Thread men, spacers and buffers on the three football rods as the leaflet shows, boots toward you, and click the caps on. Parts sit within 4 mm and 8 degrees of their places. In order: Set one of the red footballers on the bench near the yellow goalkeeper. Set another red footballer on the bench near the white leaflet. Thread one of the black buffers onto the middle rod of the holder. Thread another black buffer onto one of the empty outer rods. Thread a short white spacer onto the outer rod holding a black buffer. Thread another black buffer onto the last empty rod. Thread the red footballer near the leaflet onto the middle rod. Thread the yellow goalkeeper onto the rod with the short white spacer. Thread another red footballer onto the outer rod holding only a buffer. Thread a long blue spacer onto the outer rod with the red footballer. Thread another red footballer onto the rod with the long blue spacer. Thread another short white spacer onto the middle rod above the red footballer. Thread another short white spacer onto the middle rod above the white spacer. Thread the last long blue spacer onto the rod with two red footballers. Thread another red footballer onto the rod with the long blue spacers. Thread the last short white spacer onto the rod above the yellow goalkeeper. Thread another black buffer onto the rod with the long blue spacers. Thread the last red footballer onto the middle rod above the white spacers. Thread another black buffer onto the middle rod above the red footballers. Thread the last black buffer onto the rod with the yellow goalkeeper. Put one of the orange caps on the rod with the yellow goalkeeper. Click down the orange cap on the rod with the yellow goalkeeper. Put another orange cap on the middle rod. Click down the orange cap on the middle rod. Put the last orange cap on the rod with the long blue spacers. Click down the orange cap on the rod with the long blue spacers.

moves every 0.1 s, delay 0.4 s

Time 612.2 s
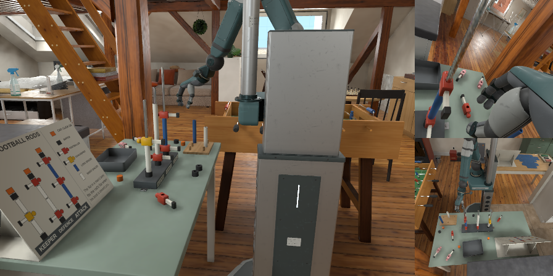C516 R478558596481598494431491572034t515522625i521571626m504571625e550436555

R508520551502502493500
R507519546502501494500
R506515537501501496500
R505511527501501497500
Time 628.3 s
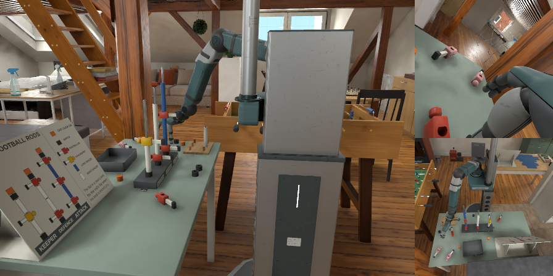C516 R447604633478596515425474561092t515494624i521600626m504600625e519485582

R505491498490511510500t500504500i500497500m500495500
R506492498490511511500t500505500i500496500m500495500
R507494497489511511500t500505500m500495500
R507495496489511512500t500505500i500491500m500495500
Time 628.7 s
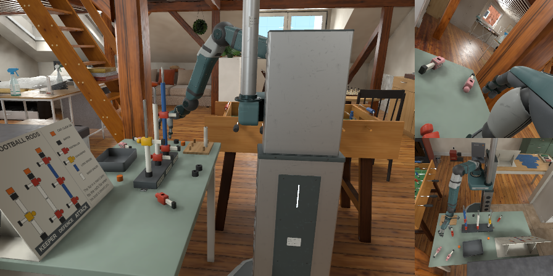C516 R448597633468594508438473573083t515498624i521596626m504596625e521481582

R506497496489511512500t500505500i500491500m500495500
R507498496489511512500t500504500i500492500m500495500
R507499495489511512500t500504500i500497500m500495500
R507500495489510512500t500510500i500496500m500495500
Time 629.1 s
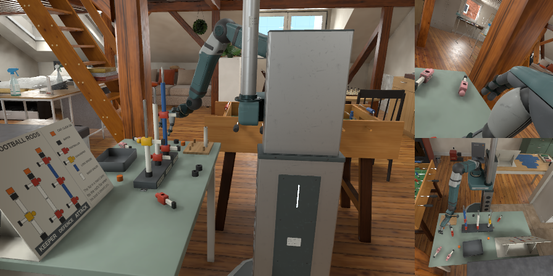C516 R450595632455590501453476585073t515503624i521592626m504591625e522478582

R507502495489510512500t500504500i500496500m500495500
R508502495489510512500t500504500i500496500m500495500
R507502495489509511500t500503500i500495500m500495500
R506502495490508510500m500496500
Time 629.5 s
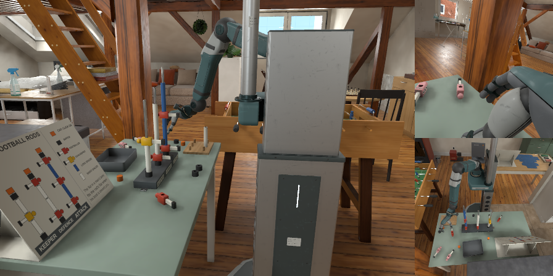C516 R452593629440580496471483594061t515508624i521584626m504585625e522478582

R505502496493506508500t500501500i500499500m500499500
R504501498495505506500t500505499i500496499m500498499
R503500499497503503500t500502500i500500499m500499500
R501500499499501501500t500505500i500496500m500498500
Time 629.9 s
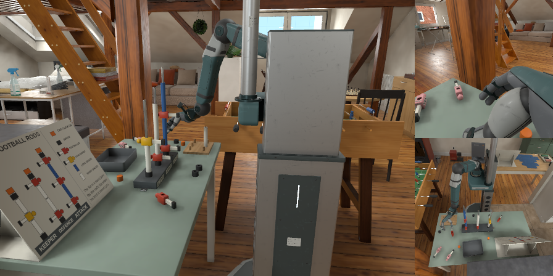C516 R454594627427568494487494599050t515514624i521578626m504579625e522480583

Rt500499500i500502500m500500501
Rt500499500
R499501500
R497507496500499500500
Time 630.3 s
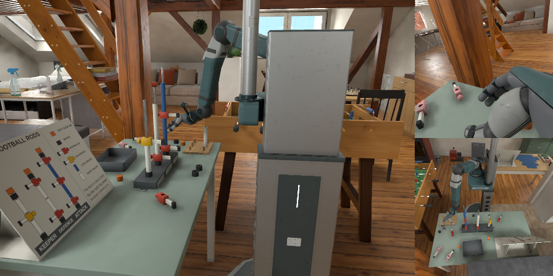C516 R455594626421562494493500600044t515517624i521576625m504577625e522480583

R494515491500498500500
R492525488500497500500
R492533489
R496535493500498500500
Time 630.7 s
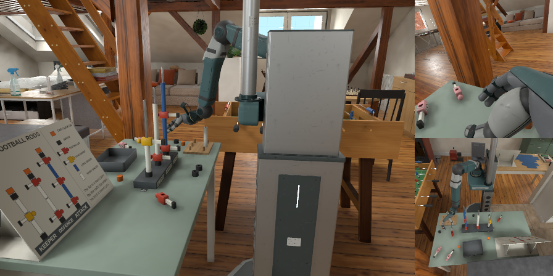C516 R455594626421561494493500600045t515517624i521577625m504577626e521482583

R498532497t500505500i500496500m500494499
R500525499
R501518500i500496500
R501509500t500504500i500496500m500495500
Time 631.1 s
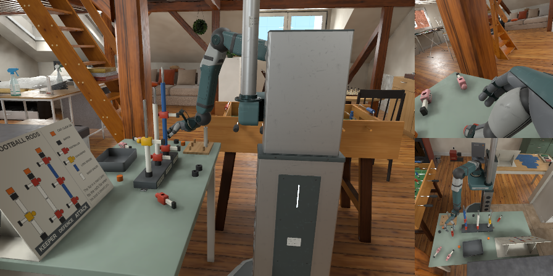C516 R452606622422562492489500599045t515517624i521577625m504577626e517493583

Rt500504500i500496500
Ri500496500m500496500
Rt500504500i500496500m500496500
Rt500504500i500496500m500496500
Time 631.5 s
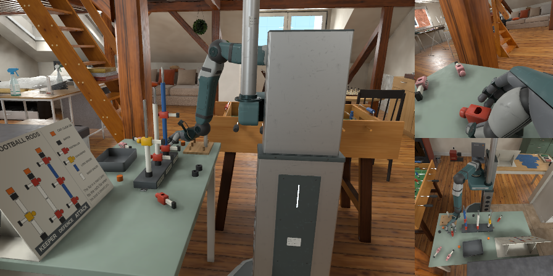C516 R452615621422562491489500599036t515521624i521573625m504571625e516500583

Rt500504500i500496500m500496500
Rt500504500i500496500m500496500
Rt500504500i500496500m500496500
Rt500502500i500496500m500498500
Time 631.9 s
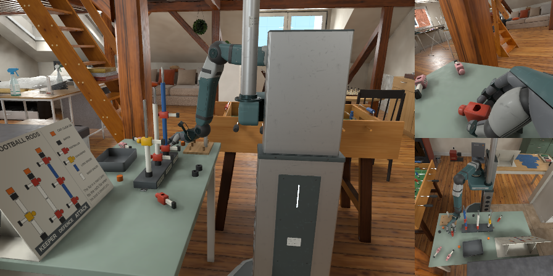C516 R452615621422562491489500599027t515526624i521568625m504566625e516500583

Rt500499500i500496500m500501500
Rt500505498i500499499m500499499
Rt501511497i500496498m500497498
Rt501516496i500494498m500495499
